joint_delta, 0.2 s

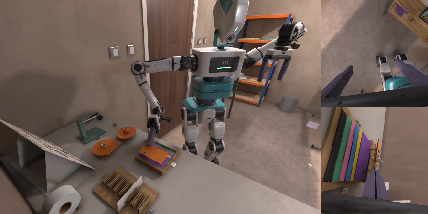R joints 20 90 -82 115 -47 -65 -122, 421 -540 73, 89 -38 -26, 19 -20 96, 2. L joints -22 130 56 123 135 -89 60, 304 216 350, 0 0 -100, 0 -100 0, 128. Torso joints 382. Base. Camera 1025 -593 623, -87 17 -47, 19 98 0

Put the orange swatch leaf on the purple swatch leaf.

R499497500497501500501498 B500500500
